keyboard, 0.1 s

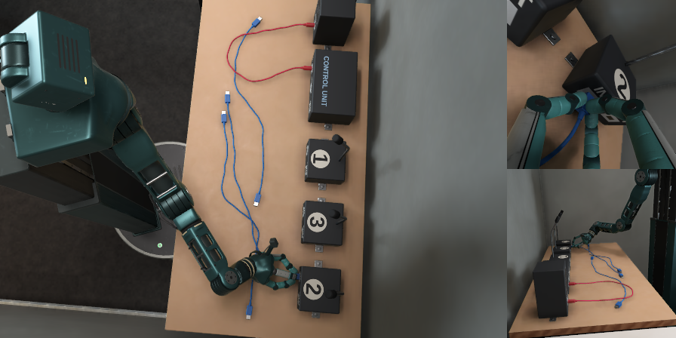R 121 1441 -27, 87 44 -23, -2 -43 -90, 5, tips 0 -16 150, 1 0 143, -14 8 150. Base. Camera 1487, 0 98 21, 100 0 0

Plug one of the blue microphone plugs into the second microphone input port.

> d3 s1 z12 thumb 1 -1 2 index -3 0 -2 middle 1 2 0
